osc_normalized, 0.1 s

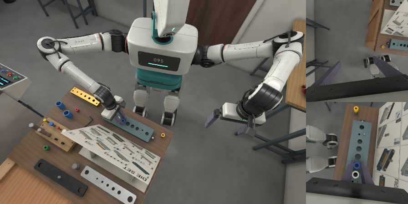R 374 -154 43, 8 27 -96, 96 -28 0, 25. L 407 330 298, 0 0 -100, 0 -100 0, 128. Base. Camera 678 58 910, -47 -6 -88, -19 98 4

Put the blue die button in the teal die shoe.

[0.000, 0.001, -0.003, 0.000, 0.000, 0.000, 0.38, 0.000, 0.000, 0.000, 0.000, 0.000, 0.000, -1.00, 0.000, 0.000, 0.000]
